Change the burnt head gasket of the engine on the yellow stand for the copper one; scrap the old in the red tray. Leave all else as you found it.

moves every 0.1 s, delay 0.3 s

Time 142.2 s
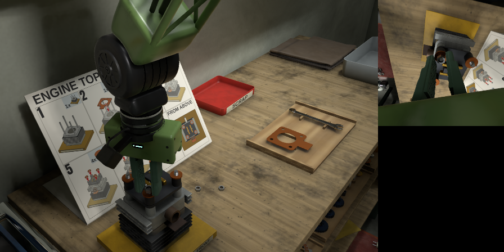C533 R483613373500600500406500535019e538466314

R500500500500540500500
R500500500500540500500
R500500500500540500500
R500500500500540500500
R500500500500540500500
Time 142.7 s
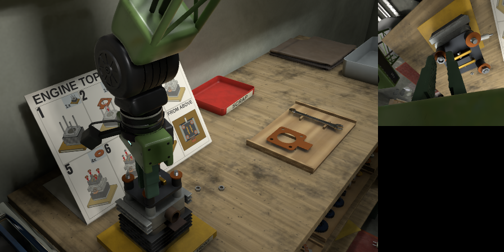C533 R483613373500600500457500590019e538466314

R500500500500540500500
R500500500500541500500
R500500500500541500500
R500500500500540500500
R500500500500540500500
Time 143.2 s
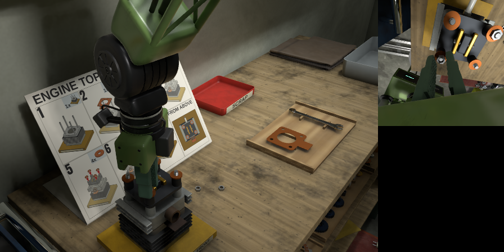C533 R483613373500600500532500595019e538466314

R500500500500540500500
R500500500500540500500
R500500500500540500500
R500500500500540500500
R500500500500540501500
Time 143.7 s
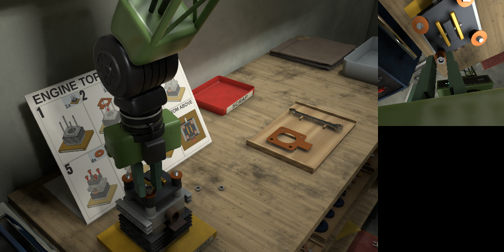C533 R483613373500600500589500546019e538466314

R500500500500540501500
R500500500500541500500
R500500500500541500500
R500500500500540500500
R500500500500540500500
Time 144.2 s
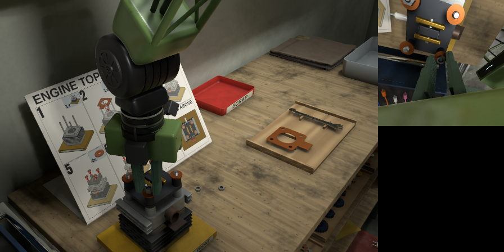C533 R483613373500600500596500471019e538466314

R500500500500540500500
R500500500500540500500
R500500500500540500500
R500500500500537500500
R501500500500531500500
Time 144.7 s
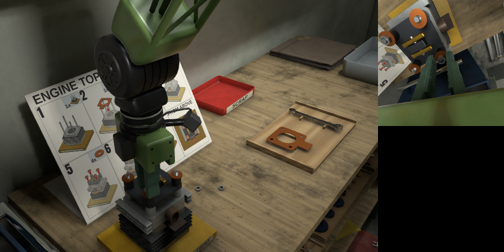C533 R483613373500600500549500413019e538466314

R500500500500518500500
hold
hold
R500500500500500500481
hold
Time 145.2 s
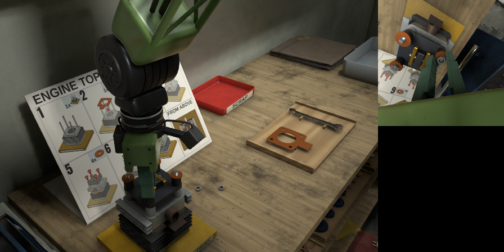C533 R483613373500600500498500400019e538466314

hold
hold
R500500500500496500500
R500500500500481500500
R500500500500467500500
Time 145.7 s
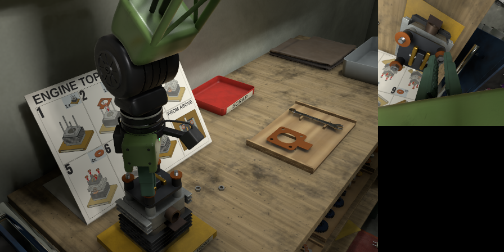C533 R483613373500600500498500400012e538466314

R500500500500461500500
R500500500500460500500
R500500500500459500500
R500500500500459500500
R500500500500460500500
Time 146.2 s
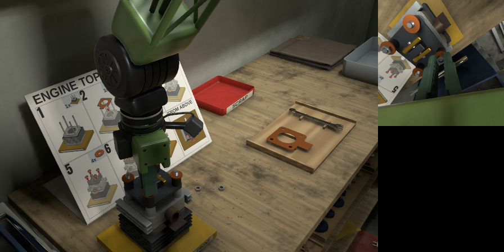C533 R483613373500600500546500411012e538466314

R500499500500460500500
R500499500500460500500
R500499500500460500500
R500499500500460500500
R500499500500460500500
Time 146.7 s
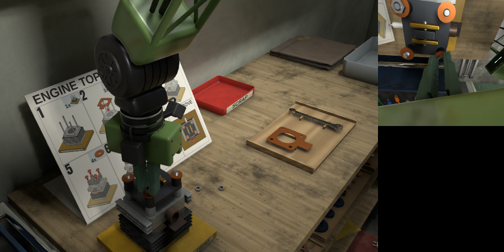C533 R483613373500600500595500469012e538466314

R500499500500460500500
R500499500500459500500
R500499500500459500500
R500499500500460500500
R500499500500460500500
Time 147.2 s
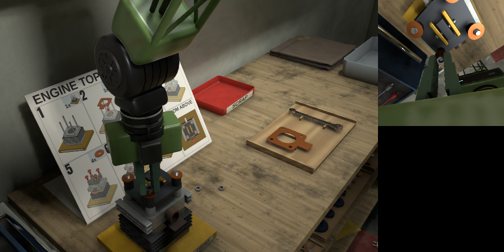C533 R483613373500600500590500543012e538466314

R500499500500460500500
R500499500500460500500
R500499500500460500500
R500499500500460500500
R500499500500459500500
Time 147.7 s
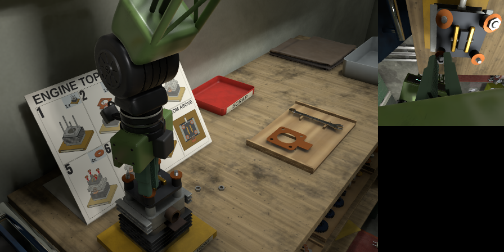C533 R483613373500600500535500594012e538466314

R500499500500459500500
R500499500500460500500
R500499500500460500500
R500499500500460500500
R500499500500460500500
